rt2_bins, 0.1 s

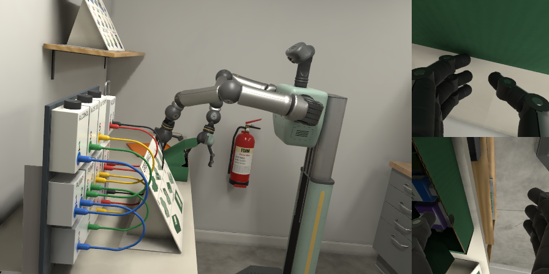R 502 -33 931, 22 21 -95, -98 3 -22, 117, tips 0 -69 144, 23 66 146, 0 66 147, -23 66 147. L 714 1 949, 25 -20 -95, -5 98 -21, 20, tips 0 20 145, 23 -21 147, 0 -18 146, -23 -18 147. Base. Camera 612 1803 1451, -7 -98 -21, -99 4 13

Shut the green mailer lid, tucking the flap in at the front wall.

0 117 128 127 128 128 128 20 128 128 128 128 128 128 128 128 128 128 128 128 127 127 132 128 128 126 214 128 128 128 128 128 128 128 128 128 128 128 128 128 128 128
